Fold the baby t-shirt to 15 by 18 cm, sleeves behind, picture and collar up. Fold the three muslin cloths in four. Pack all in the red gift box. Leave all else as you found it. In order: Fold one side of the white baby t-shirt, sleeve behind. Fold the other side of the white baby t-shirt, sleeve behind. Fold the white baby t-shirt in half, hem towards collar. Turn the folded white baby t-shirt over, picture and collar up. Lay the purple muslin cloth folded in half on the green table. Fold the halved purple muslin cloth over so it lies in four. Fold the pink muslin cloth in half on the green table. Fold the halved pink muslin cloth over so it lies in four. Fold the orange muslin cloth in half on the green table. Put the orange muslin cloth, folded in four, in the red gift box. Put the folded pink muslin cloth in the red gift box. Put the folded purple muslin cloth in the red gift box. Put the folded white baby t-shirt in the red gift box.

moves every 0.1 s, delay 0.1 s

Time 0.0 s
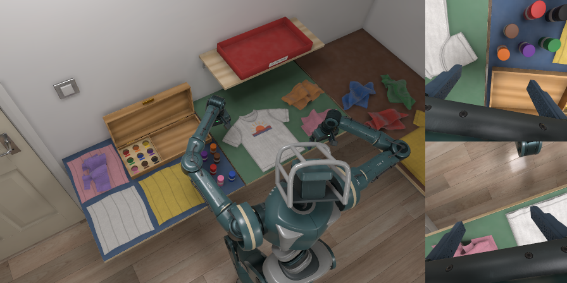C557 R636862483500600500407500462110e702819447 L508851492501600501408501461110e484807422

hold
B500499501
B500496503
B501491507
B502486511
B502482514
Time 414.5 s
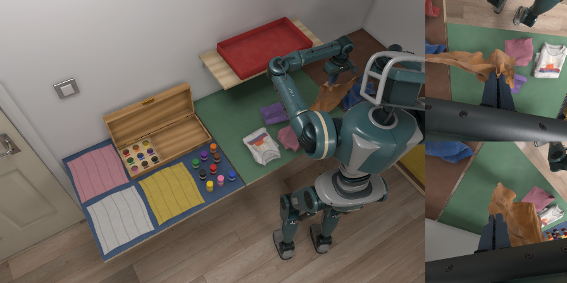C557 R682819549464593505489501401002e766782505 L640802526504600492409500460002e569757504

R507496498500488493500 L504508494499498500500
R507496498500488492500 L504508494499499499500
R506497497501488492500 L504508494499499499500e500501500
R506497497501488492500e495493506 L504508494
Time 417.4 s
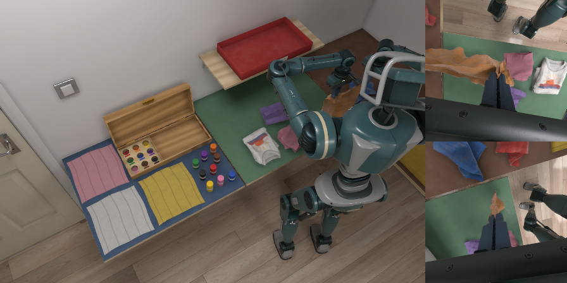C557 R690815544500600500546500411002e757777514 L646813518506599488411500455002e570763506

hold
hold
R501500499 L501500499
R505500495500499500500 L505501494499499499500
R509501489500498500500 L509502488
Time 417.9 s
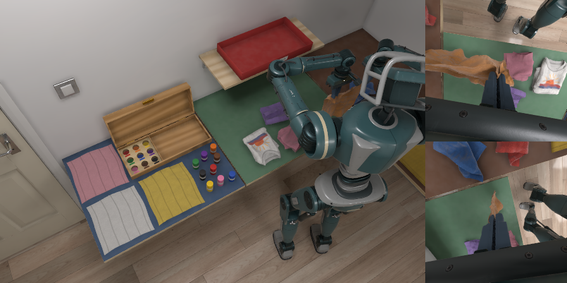C557 R690815544500600500546500411002e757777514 L646813518506599488411500455002e570763506

R514503484500497500500 L514505481498498499500
R517506482500497500500 L517508478498497499500
R517509481499497500500 L517511477498497499500
R515511482499497500500 L515512479498497499500
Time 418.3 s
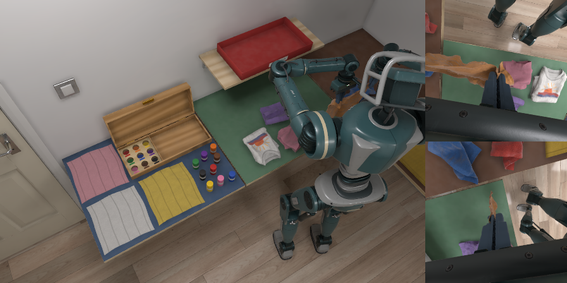C557 R695817538500600500549500413002e763777509 L651815511508599485412500452002e573764507

R513512484 L513514481498498499500
R511514485500499500500 L511515484498498498500
R509516487500499500500 L509517486498499498500
R508517488 L508519488498500499500
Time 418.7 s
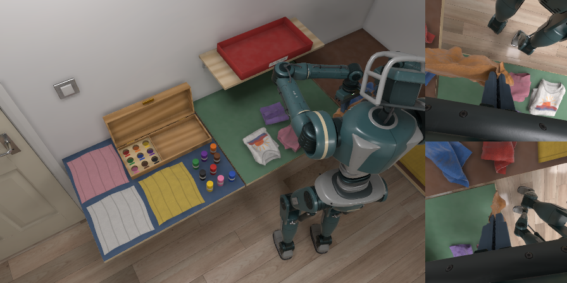C557 R701822531500600500551500414002e770778501 L657821502510598483414500449002e577768508

R507521489 L507523488498500499500
R506525490 L506525490498500499500e505511501
R505528492e505503492 L504527492498500499500e503513500
R503528495 L503527496499500499500
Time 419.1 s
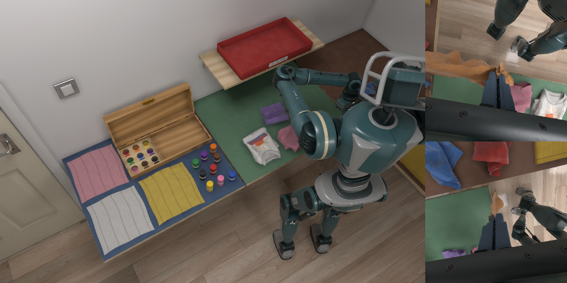C557 R704831526500600500551500414002e773780496 L660831497512597480414500449002e579774509

R501528499 L501528499499500499500
R500529501 L499530501498500499500
R498529503 L498530502498500499500
R497528503 L497529504499500499500
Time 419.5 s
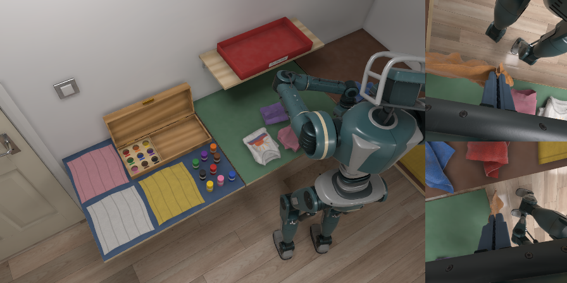C557 R705842525500600500551500414002e774782495 L661841496513597478414500449002e579781508

R496524505 L497524505499500499500
R496519507 L496519507
R492516513 L492516512
R488513519 L488513519
